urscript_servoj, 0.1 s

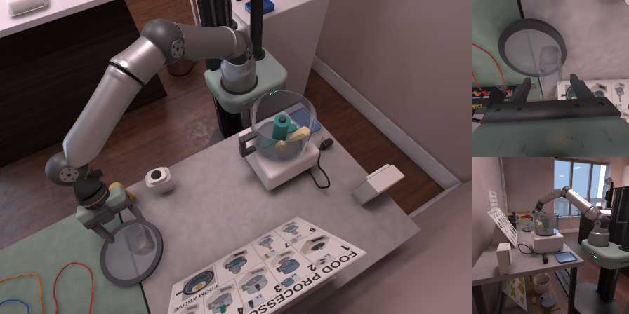R joints 61 50 -2 60 31 61 -79, 457 -581 119, 47 3 -88, -6 100 0, 80. Torso joints 415. Base. Camera 735 -348 747, -45 19 -87, 48 88 -6
servoj([1.0603, 0.8657, -0.0414, 1.0539, 0.5437, 1.0718, -1.3736])
rq_move(69)
set_torso([0.415])
set_base([0.000, 0.000, 0.0000])

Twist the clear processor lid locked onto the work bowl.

servoj([1.0532, 0.8821, -0.0394, 1.0499, 0.5447, 1.0562, -1.3718])
